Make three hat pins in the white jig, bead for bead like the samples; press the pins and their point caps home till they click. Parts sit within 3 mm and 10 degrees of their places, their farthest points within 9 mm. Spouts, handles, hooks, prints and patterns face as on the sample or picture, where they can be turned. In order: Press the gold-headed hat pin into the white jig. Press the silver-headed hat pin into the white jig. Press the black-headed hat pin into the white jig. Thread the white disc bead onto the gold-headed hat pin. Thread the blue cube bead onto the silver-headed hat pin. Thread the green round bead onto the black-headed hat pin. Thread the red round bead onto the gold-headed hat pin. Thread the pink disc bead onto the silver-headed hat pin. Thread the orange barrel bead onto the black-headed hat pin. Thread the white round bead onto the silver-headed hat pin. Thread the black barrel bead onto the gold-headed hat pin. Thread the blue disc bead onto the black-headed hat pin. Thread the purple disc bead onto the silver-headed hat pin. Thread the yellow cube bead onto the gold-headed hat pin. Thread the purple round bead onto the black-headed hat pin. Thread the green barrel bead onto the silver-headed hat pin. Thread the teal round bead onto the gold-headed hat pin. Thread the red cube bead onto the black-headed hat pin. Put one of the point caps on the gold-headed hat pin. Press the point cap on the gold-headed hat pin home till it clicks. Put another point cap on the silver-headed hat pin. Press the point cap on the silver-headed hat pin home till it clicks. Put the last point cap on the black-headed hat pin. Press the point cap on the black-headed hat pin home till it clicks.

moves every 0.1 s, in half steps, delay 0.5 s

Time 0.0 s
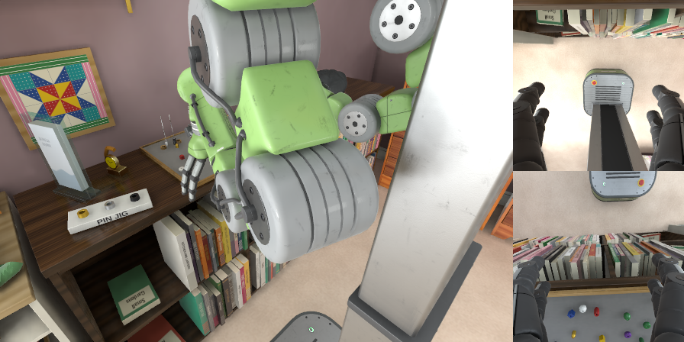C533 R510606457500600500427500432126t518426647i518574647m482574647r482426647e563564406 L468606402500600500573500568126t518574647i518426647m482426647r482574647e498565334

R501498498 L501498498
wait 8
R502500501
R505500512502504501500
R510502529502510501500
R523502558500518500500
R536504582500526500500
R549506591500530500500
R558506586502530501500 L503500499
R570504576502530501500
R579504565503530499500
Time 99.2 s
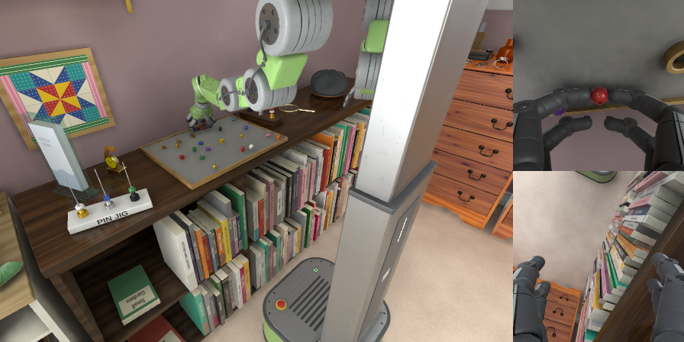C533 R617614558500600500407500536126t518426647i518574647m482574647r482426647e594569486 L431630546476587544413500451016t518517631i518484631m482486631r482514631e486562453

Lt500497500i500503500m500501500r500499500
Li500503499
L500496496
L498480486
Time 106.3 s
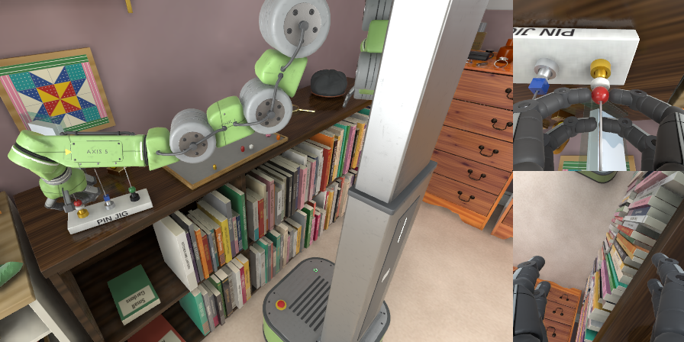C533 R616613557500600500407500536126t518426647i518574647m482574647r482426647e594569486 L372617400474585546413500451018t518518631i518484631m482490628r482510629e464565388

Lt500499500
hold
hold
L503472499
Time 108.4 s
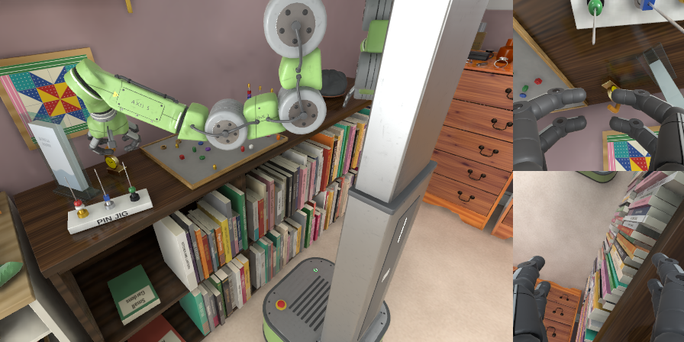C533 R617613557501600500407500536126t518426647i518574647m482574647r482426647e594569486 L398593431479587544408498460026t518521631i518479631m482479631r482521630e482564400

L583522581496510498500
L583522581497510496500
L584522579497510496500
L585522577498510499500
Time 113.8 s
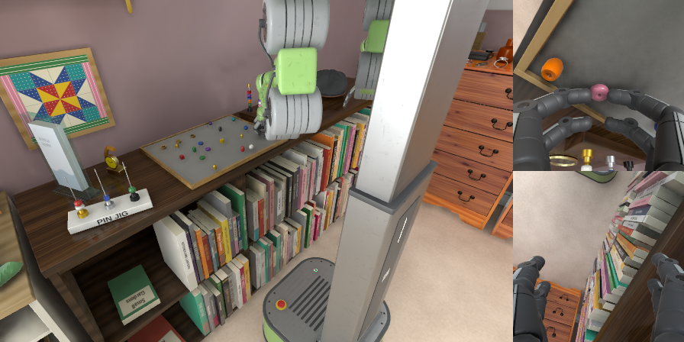C533 R617614558500600500407500536126t518426647i518574647m482574647r482426647e594569486 L509630526500594534400500501015t518516630i518485630m482485630r482515630e516575427

L446458460500496500500
L429462445500494500500i500505498e487502467
L417468437500492500500e488504461
L411474432500490500500e490502462
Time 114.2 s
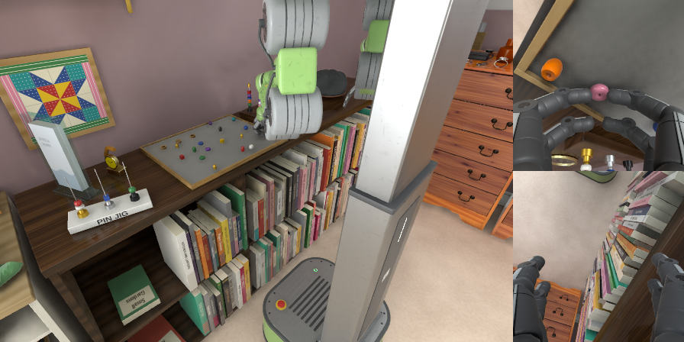C533 R617614558500600500407500536126t518426647i518574647m482574647r482426647e594569486 L508629525500594534400500501015t518516630i518485630m482488630r482513630e516575427

L408476428500490500500e491498464
L409476427499490502500
L409476427499488502500
L410476425497488501500
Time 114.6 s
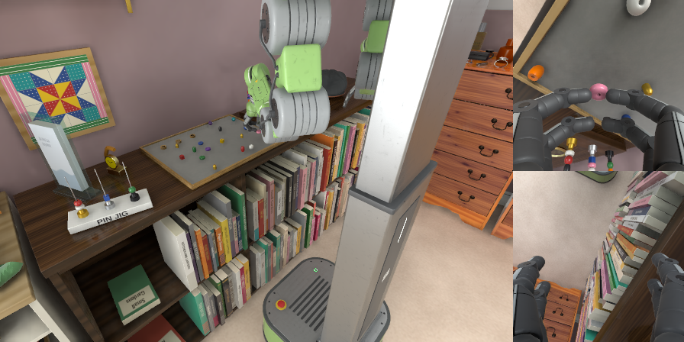C533 R617614558500600500407500536126t518426647i518574647m482574647r482426647e594569486 L496621517499594535400500498014t518515631i518485631m482488629r482512630e514574422

L411476423498490499500
L413476422500490500500
L413476422499488502500
L414476420499488502500
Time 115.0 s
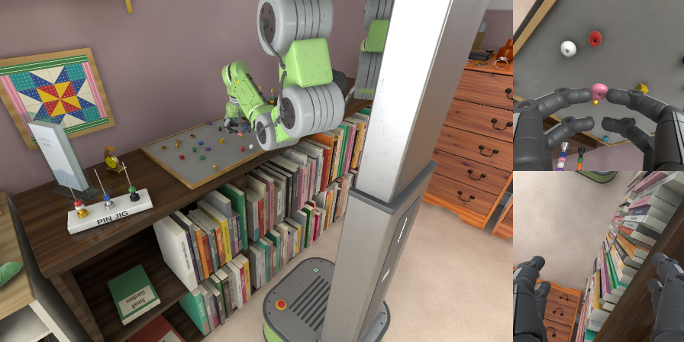C533 R617614558500600500407500536126t518426647i518574647m482574647r482426647e594569486 L478616503497594535400500491014t518515631i518485631m482488629r482512630e512575414

L415476418499488502500
L418476418499490502500
L418476418497490501500
L419476416498488499500
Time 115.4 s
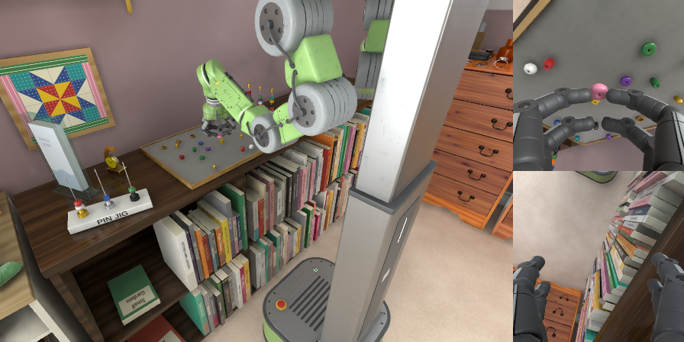C533 R617614558500600500407500536126t518426647i518574647m482574647r482426647e594569486 L459611488495594535401501483014t518515631i518485631m482488629r482512630e511573410

L421476415500488500500
L422476413499488502500
L424474414499488502500
L425476412499488502500
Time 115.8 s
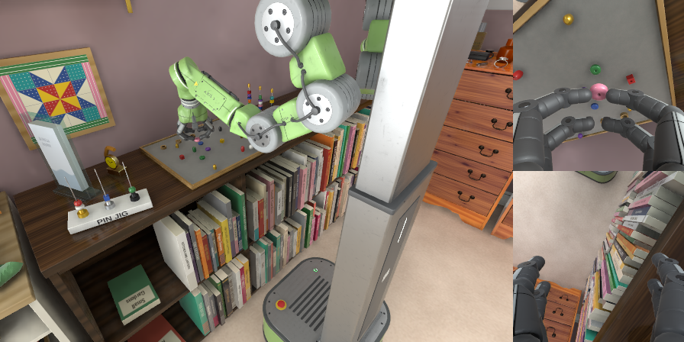C533 R617614558500600500407500536126t518426647i518574647m482574647r482426647e594569486 L439606469492594534403500475014t518515631i518485631m482488629r482512630e506571408

L426476410499490502500
L426476410499490502500
L429476409497490501500
L429476408497488501500
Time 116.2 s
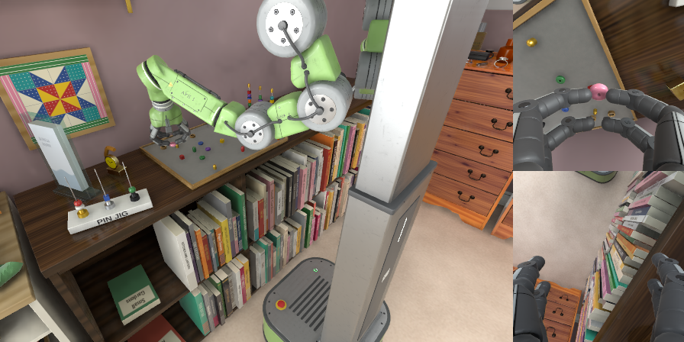C533 R617613558500600500407500536126t518426647i518574647m482574647r482426647e594569486 L423601452489594533406501467014t518515631i518485631m482488629r482512630e498567407

L431476408500488500500
L433476409499488502500
L438478414499490502500
L448480428499492502500
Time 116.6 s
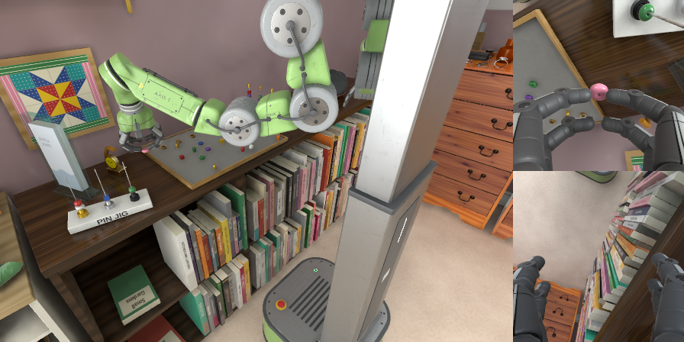C533 R617613557500600500407500536126t518426647i518574647m482574647r482426647e594569486 L409597436487594532408500461014t518515631i518485631m482488629r482512630e491564405

L461484448499494502500
L477490469499496502500
L492494485
hold
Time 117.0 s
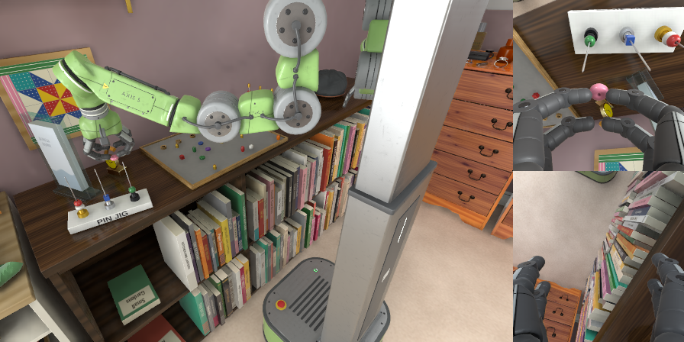C533 R617613557500600500407500536126t518426647i518574647m482574647r482426647e594569486 L395592418485594531411500454014t518515631i518485631m482488629r482512630e479559400

hold
L504498502
hold
hold
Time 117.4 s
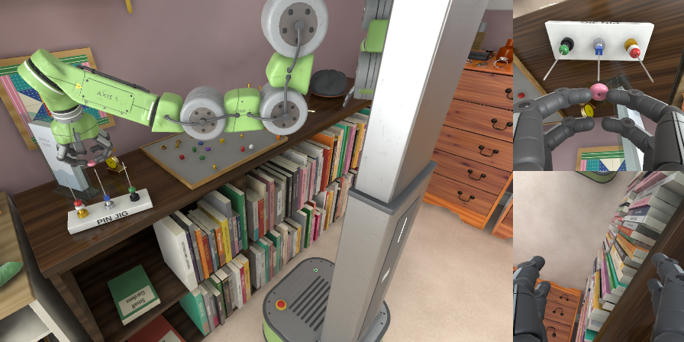C533 R616613557500600500407500536126t518426647i518574647m482574647r482426647e594569486 L387590408483594530413501451014t518515631i518485631m482488629r482512630e471555396

L504500502
hold
L504498502
hold
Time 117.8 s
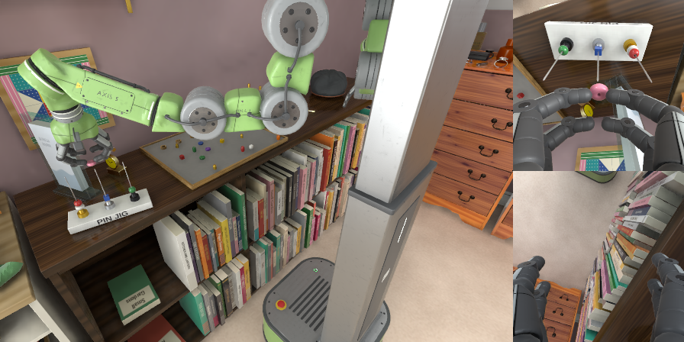C533 R617613557500600500407500536126t518426647i518574647m482574647r482426647e594569486 L387590408483594530413500451014t518515631i518485631m482488629r482512630e471555396

hold
L504508497
L504518497
L504522497
L503518499
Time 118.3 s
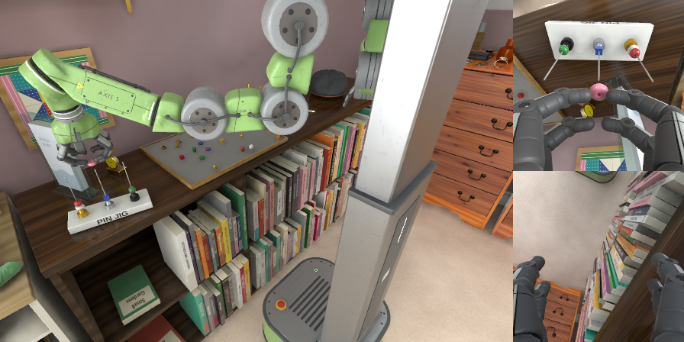C533 R617613557500600500407500536126t518426647i518574647m482574647r482426647e594569486 L387590408483594530413500451014t518515631i518485631m482488629r482512630e471555396

L501520498
L503530499
L503554499
L503572499
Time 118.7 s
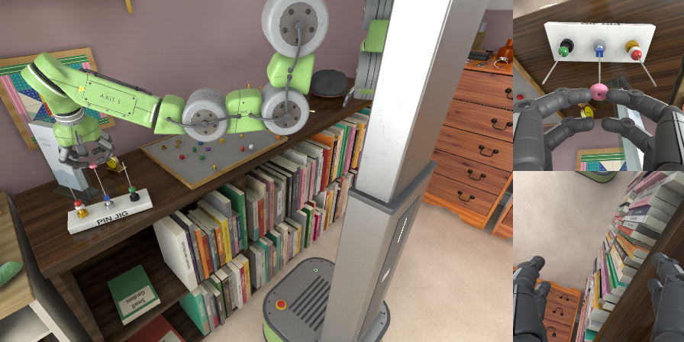C533 R617613557500600500407500536126t518426647i518574647m482574647r482426647e594569486 L388592408483594530413500451014t518515631i518485631m482488629r482512630e472556396

L503576499
L501566498
L503550499
L503534499t500498499i500503498
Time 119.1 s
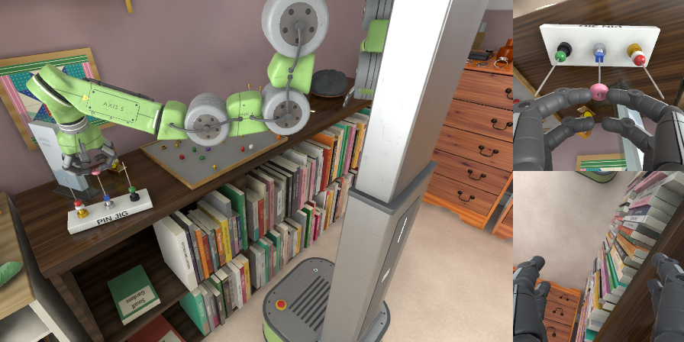C533 R617613557500600500407500536126t518426647i518574647m482574647r482426647e594569486 L388598408483594530413500451014t518515631i518485631m482488629r482512630e472559396

L503516499t500499500i500501500
L503504499t500501500i500499500m500499500r500501500
Lt500502500i500498500m500498500r500502500
Lt500503500i500497500m500497500r500503500
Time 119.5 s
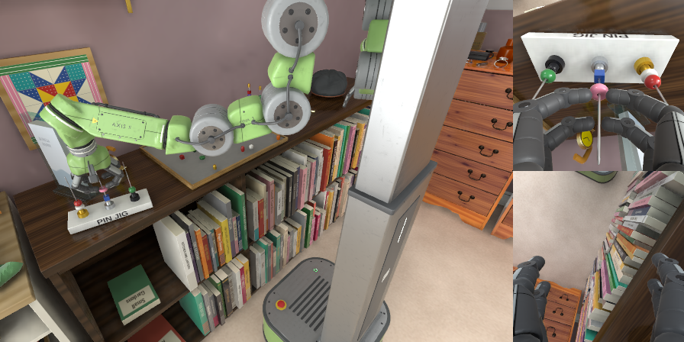C533 R616613557500600500407500536126t518426647i518574647m482574647r482426647e594569486 L388613408483594530413500451014t518515631i518485631m482488629r482512630e474565396

Lt500506500i500494500m500493501r500507501
Lm500492501r500508501
Lr500507501
Lm500496500
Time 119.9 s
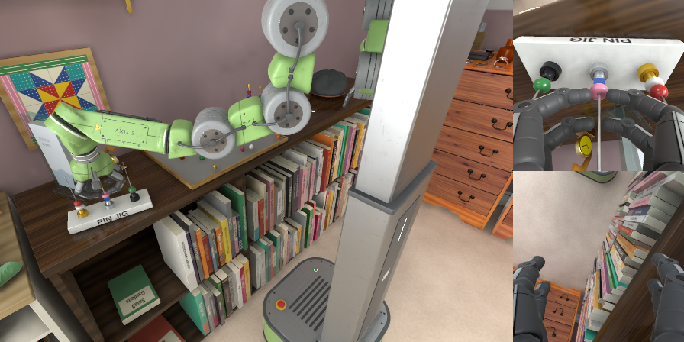C533 R617613557500600500407500536126t518426647i518574647m482574647r482426647e594569486 L388616408483594530413500451015t518515631i518485631m482488629r482512630e475567396

Lm500498500
hold
hold
hold
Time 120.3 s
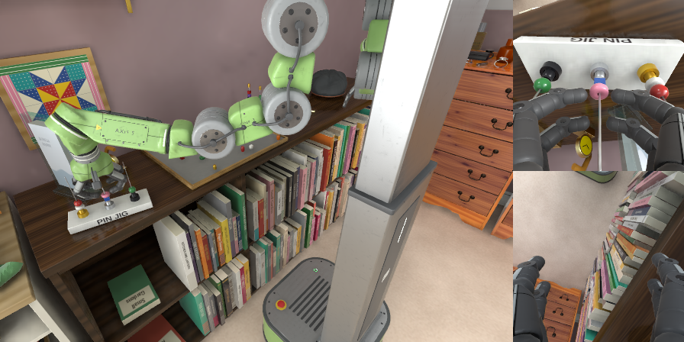C533 R617613557500600500407500536126t518426647i518574647m482574647r482426647e594569486 L388616408483594530413500451026t518521631i518479631m482481630r482519630e475567396

hold
hold
hold
L501498498
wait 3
L501474498
L501446498e496486500
L503414499e487476498
Re500502500 L504400506e488462501
L507400530
L516422559498502499500
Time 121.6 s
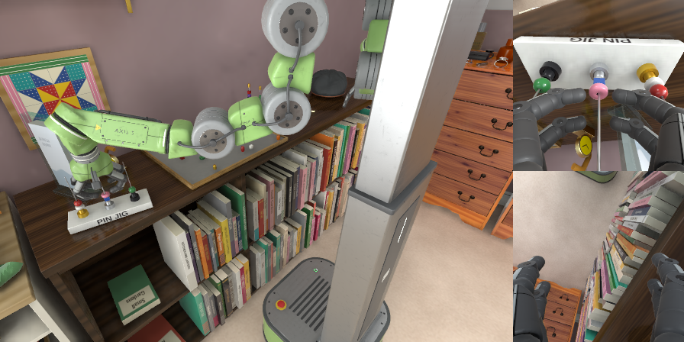C533 R617613557500600500407500536126t518426647i518574647m482574647r482426647e594569486 L388616408483594530413500451028t518522631i518478631m482478630r482522631e475567396

L528464585
L537496598497504496500
L552518599497504496500
L564520592496504498500t500499499i500501499m500501500r500499500
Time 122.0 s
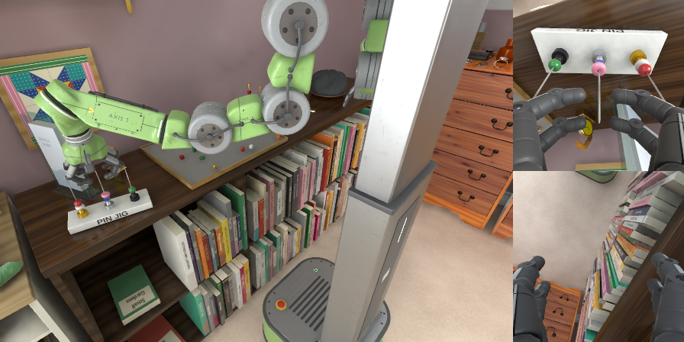C533 R616613557500600500407500536126t518426647i518574647m482574647r482426647e594569486 L388601408483594530413500451028t518522631i518478631m482478630r482522631e473562396

L577522584498504499500
L583520576499504497500
L589520568499504497500
L593520565499504497500r500499500
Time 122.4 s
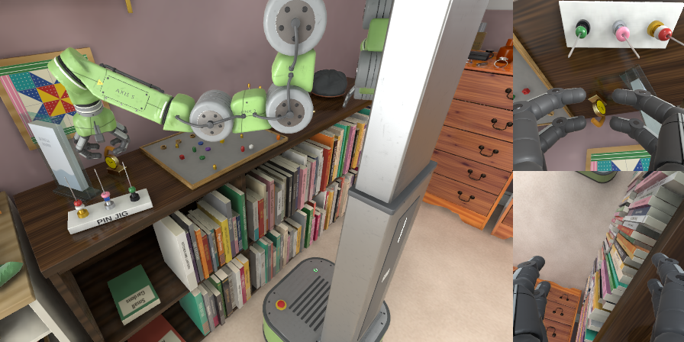C533 R617613557501600500407500536126t518426647i518574647m482574647r482426647e594569486 L393592424484594529412500452028t518522631i518478631m482478630r482522631e475559402

L594522564
L594522564497502496500
L594522564497504496500
L594522564497504496500
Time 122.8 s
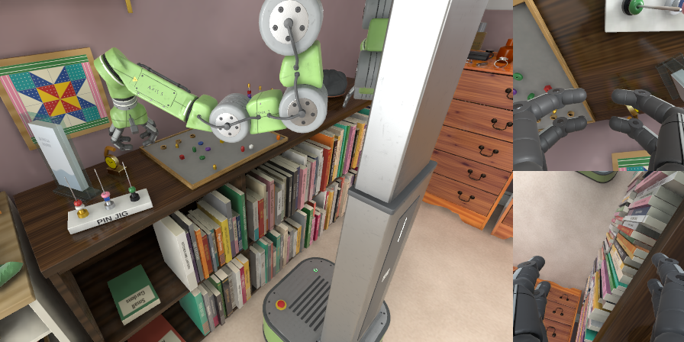C533 R617613557501600500407500536126t518426647i518574647m482574647r482426647e594569486 L410597444485595526411499454026t518521630i518479630m482479630r482521631e491564408

L592522563499504497500t500498500i500503499m500503499r500497499
L592520563499504497500t500499500i500501500m500501500r500501500
L594522564497504496500r500501500
L594520564r500500501
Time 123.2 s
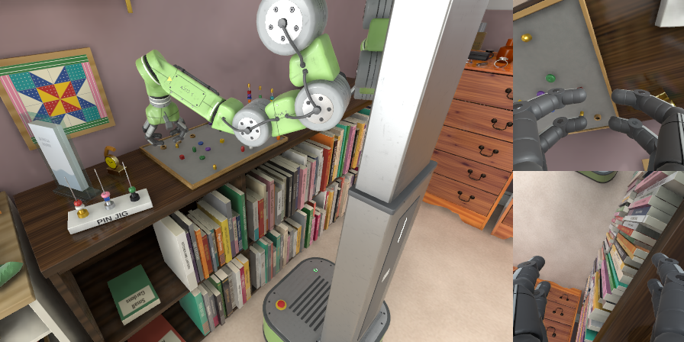C533 R617613557500600500407500536126t518426647i518574647m482574647r482426647e594569486 L426601455486596525410499456026t518521630i518479630m482479630r482520631e501567408

L592522563498504499500r500500501
L593522561499504497500r500499500
L592522563497504496500e505510512
L592520563497504496500r500499499
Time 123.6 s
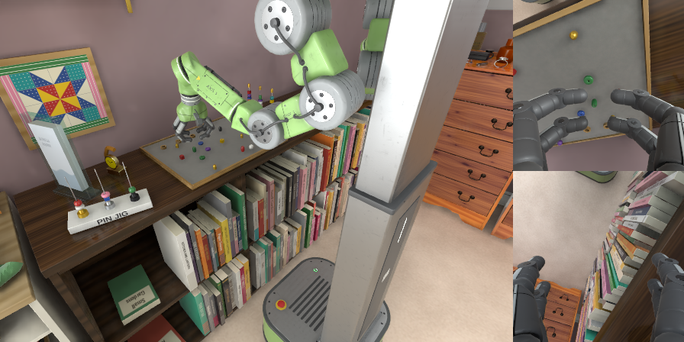C533 R617614558500600500407500536126t518426647i518574647m482574647r482426647e594569486 L446606469488597523409499458023t518520630i518481630m482481630r482519630e510569407

L594520564t500499501i500501501m500501501
L594520564499504497500m500501500
L592522563499504497500t500499500i500501500
L592520563499504497500
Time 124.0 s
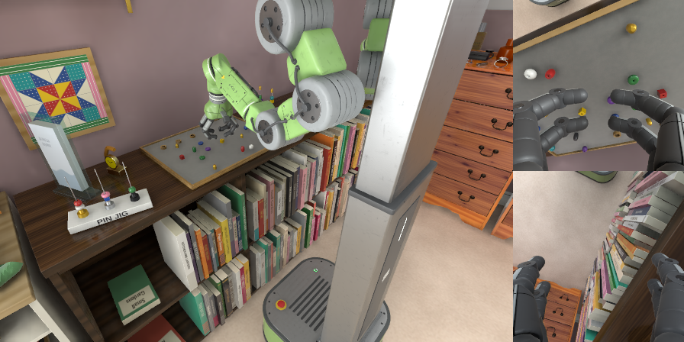C533 R617614558500600500407500536126t518426647i518574647m482574647r482426647e594569486 L465610482489597521408499460024t518520630i518480630m482480630r482520631e514570407

L592520563497504496500
L592520563
L586518560499504497500
L579518552499504497500
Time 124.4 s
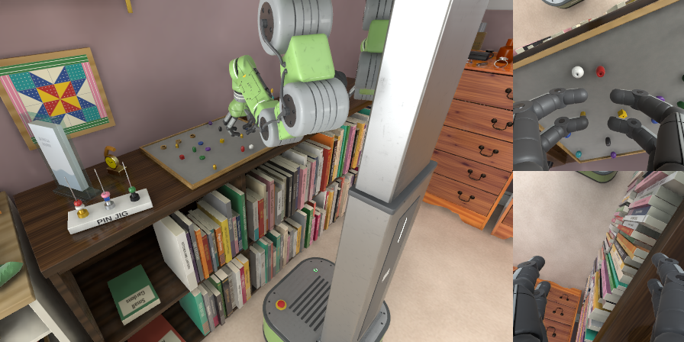C533 R617613558501600500407500536126t518426647i518574647m482574647r482426647e594570486 L484615495491598519408499462023t518519631i518481631m482481631r482519630e514571412

L562514541
L542508527
L521502512501500498500
hold
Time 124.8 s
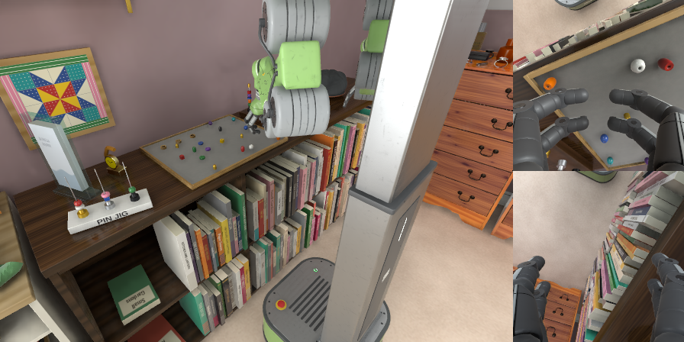C533 R617614558500600500407500536126t518426647i518574647m482574647r482426647e594570486 L503619508492598517407499464021t518519630i518481630m482481630r482519630e516570422

hold
hold
hold
hold
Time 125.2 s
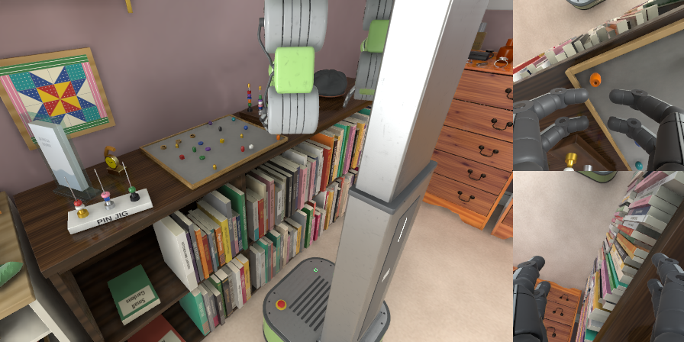C533 R617614558500600500407500536126t518426647i518574647m482574647r482426647e594570486 L517623518493598516406499466021t518519630i518481630m482481630r482519630e519569430

hold
L499500497
hold
hold
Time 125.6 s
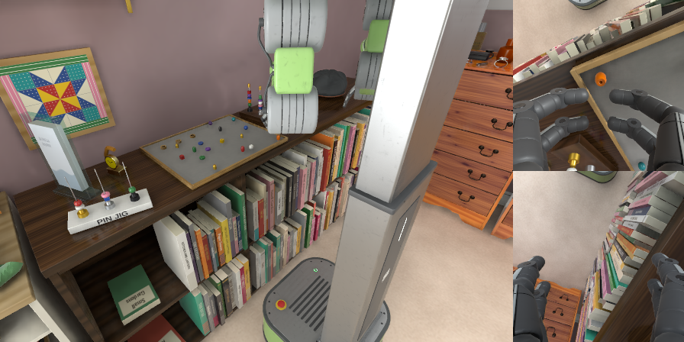C533 R617613558500600500407500536126t518426647i518574647m482574647r482426647e594570486 L518623518494598516406500466021t518519630i518481630m482481630r482519630e519568431

L500498496
hold
L500508496
L498524495
L499536493
L499536493
L500526496
L499512497
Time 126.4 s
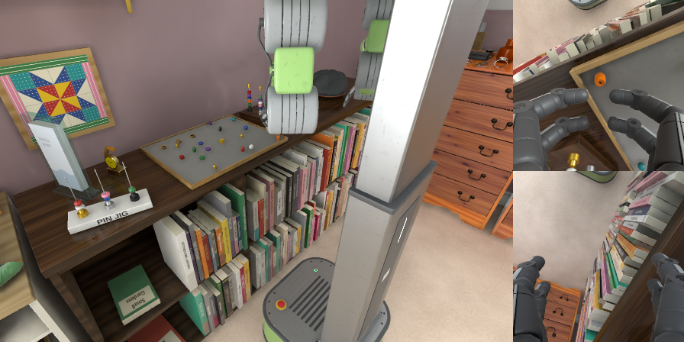C533 R617614558500600500407500536126t518426647i518574647m482574647r482426647e594570486 L518623518494598516406500466021t518519630i518481630m482481630r482519630e519569430

hold
hold
Lt500496500i500505500m500505500r500495500
hold
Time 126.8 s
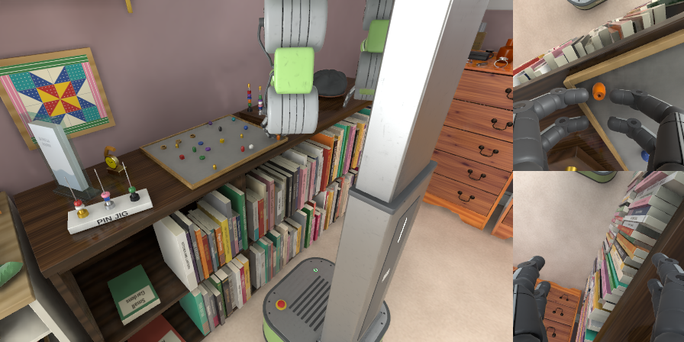C533 R617614558500600500407500536126t518426647i518574647m482574647r482426647e594570486 L517630517494598516406500466021t518519630i518481630m482481630r482519630e519571430

Lt500496500
L501500498t500497500i500505500m500505500r500495500
Lt500497500i500505500m500505500r500495500
Lt500502500i500501500m500501500r500499500
Lt500500499i500503498m500502499r500498499
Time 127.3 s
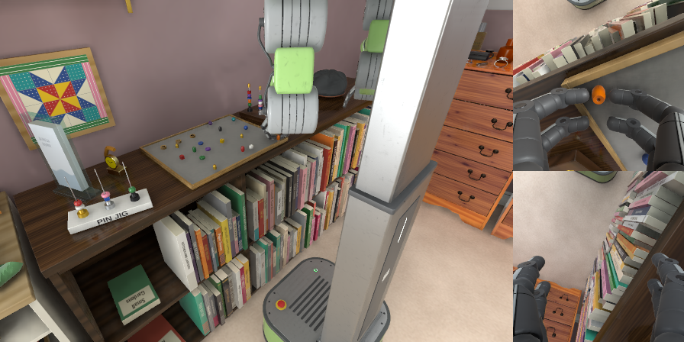C533 R617614558500600500407500536126t518426647i518574647m482574647r482426647e594570486 L517631517494598516406500466018t518517630i518483630m482483630r482517630e519571430

Lt500497497i500505496m500504497r500497497
Li500505497m500504497
Lt500495498i500506498m500505498r500495498
hold
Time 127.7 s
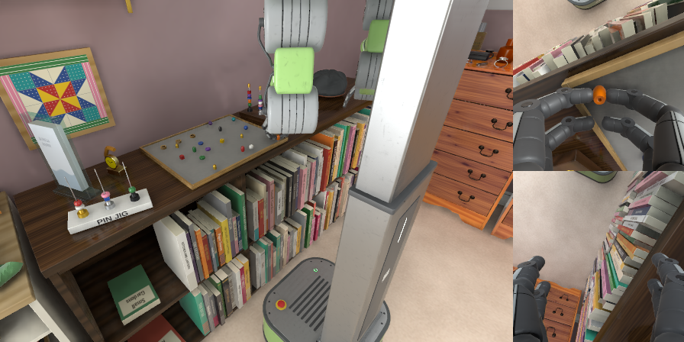C533 R617614558500600500407500536126t518426647i518574647m482574647r482426647e594570486 L517631517494598516406500466011t518514631i518487631m482489630r482511630e519571430

hold
hold
L489480490
L477462482
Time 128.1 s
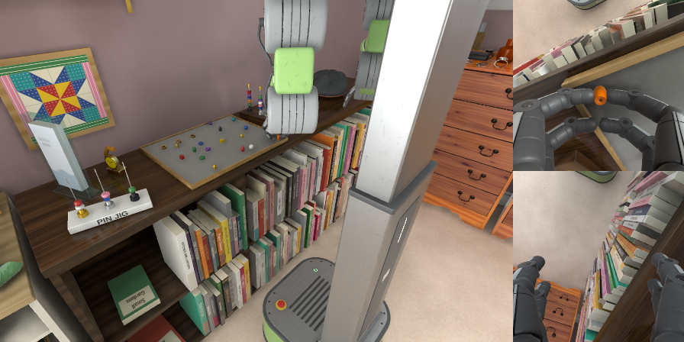C533 R617614558500600500407500536126t518426647i518574647m482574647r482426647e594570486 L517631517494598516406500466010t518514629i518488630m482492628r482508628e519571430

L457454470
L438458459
L421464448500498500500
L411468441500496500500
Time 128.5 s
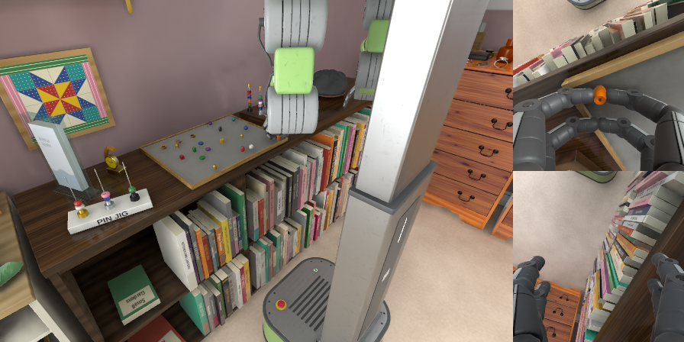C533 R617614558500600500407500536126t518426647i518574647m482574647r482426647e594570486 L517631517494598516406500466010t518514630i518488630m482493628r482507628e519571430

L406470436
L406470436497496501500
L407472435497496501500
L406472432499494502500
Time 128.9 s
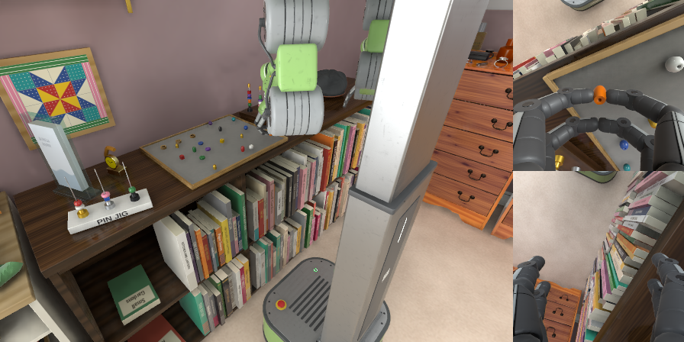C533 R617614558500600500407500536126t518426647i518574647m482574647r482426647e594570486 L507622511494598517406500466010t518514630i518488630m482493628r482507628e517570425

L407474430e492500476
L410472429499496502500e491500482
L411472427499496502500
L412472426499494502500t500496499i500507497
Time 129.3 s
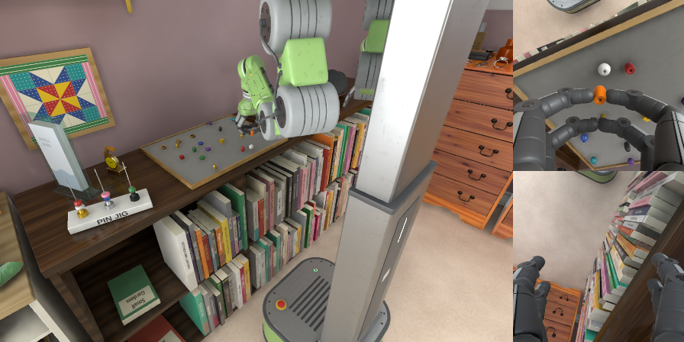C533 R617614558500600500407500536126t518426647i518574647m482574647r482426647e594570486 L488616499494598516407501463010t518514630i518488630m482493628r482507628e514569416

L414474425
L414470425497496501500
L415472423497496501500
L416470421500494500500
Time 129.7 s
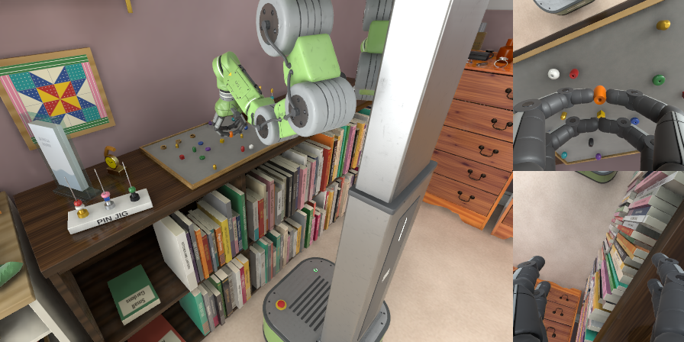C533 R617614558500600500407500536126t518426647i518574647m482574647r482426647e594570486 L469610485493598517408501460010t518514630i518488630m482493628r482507628e512569411

L420472418
Re500498500 L421472417499496502500e464500500
L422472418499496502500e459500498
L423472416499494502500e455492496
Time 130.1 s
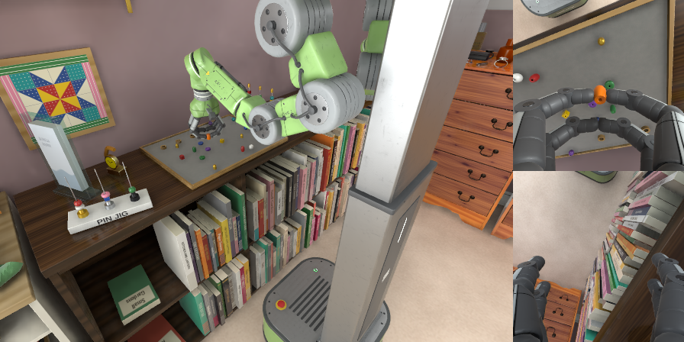C533 R617614558500600500407500536126t518426647i518574647m482574647r482426647e594570486 L451605470493598516409500458009t518514631i518488631m482493628r482507628e509567409

L424470414e455480496
L427474413497496501500e451482492
L429472414499496502500
L429474414499496502500
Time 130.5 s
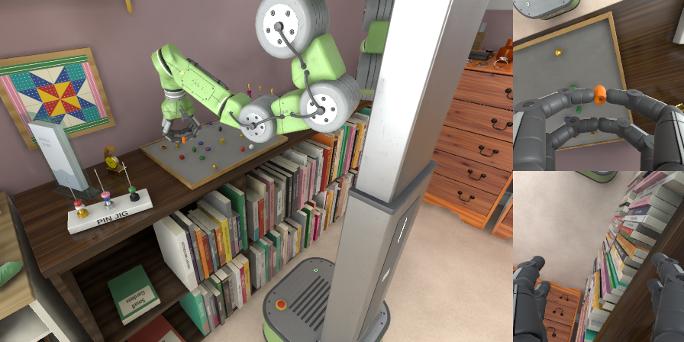C533 R617614558500600500407500536126t518426647i518574647m482574647r482426647e594570486 L434599454493598516411501455009t518514631i518488631m482493628r482507628e503565409

L432478416499496502500
L440484422499496502500
L456498440
L472508462
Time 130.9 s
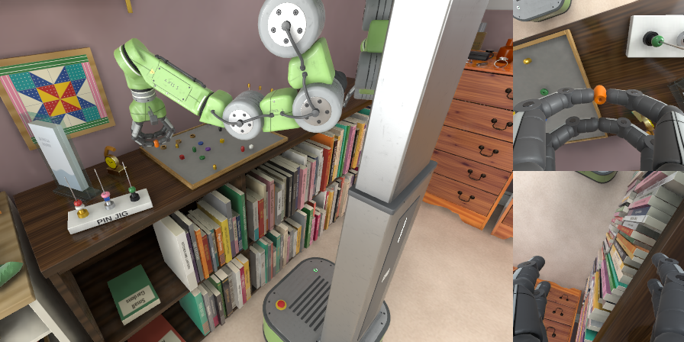C533 R617613557500600500407500536126t518426647i518574647m482574647r482426647e594569486 L419594437492598516412501453009t518514631i518488631m482493628r482507628e494562408

L488508483
hold
hold
hold
